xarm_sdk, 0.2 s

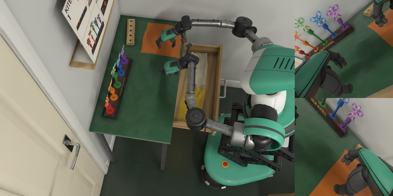R 649 -302 843, 1 -3 -100, 95 31 -1, 63, tips 15 8 124, 23 86 125, 6 86 125, -10 41 66, -22 39 60. L 578 -123 844, 1 -3 -100, -99 -14 0, 52, tips 15 -13 125, 24 -80 125, 6 -80 126, -10 -40 66, -21 -39 59. Base. Camera 411 753 2293, 15 -42 -89, -96 -30 -2
right.set_servo_cartesian([648.9, -302.2, 842.9, -179.7, 2.0, 108.1])
right.set_gripper_position(558)
right.move_thumb(14.6, 7.7, 124.5)
right.move_index(23.3, 85.8, 125.4)
right.move_middle(6.3, 85.5, 125.3)
right.move_ring(-9.8, 40.5, 66.2)
right.move_little(-21.5, 38.8, 59.6)
left.set_servo_cartesian([578.1, -122.8, 844.3, -179.8, -1.7, -81.9])
left.set_gripper_position(459)
left.move_thumb(14.8, -13.4, 124.5)
left.move_index(23.7, -80.0, 125.4)
left.move_middle(6.3, -80.4, 125.5)
left.move_ring(-9.8, -40.1, 65.9)
left.move_little(-21.4, -39.2, 59.4)
base.move(0.0, 0.0, 0.0)

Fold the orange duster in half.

right.set_servo_cartesian([648.9, -302.1, 842.9, -179.7, 2.0, 108.1])
right.set_gripper_position(554)
right.move_thumb(14.7, 7.7, 124.5)
right.move_middle(6.4, 85.5, 125.7)
right.move_ring(-9.9, 40.6, 66.3)
right.move_little(-21.0, 39.6, 59.1)
left.set_servo_cartesian([578.1, -122.7, 844.3, -179.8, -1.7, -81.9])
left.set_gripper_position(454)
left.move_thumb(14.9, -13.5, 124.5)
left.move_index(24.1, -80.2, 124.8)
left.move_middle(6.8, -80.2, 125.0)
left.move_ring(-9.8, -40.0, 65.3)
left.move_little(-21.1, -39.6, 59.8)
base.move(6.7, -1.6, -1.5)
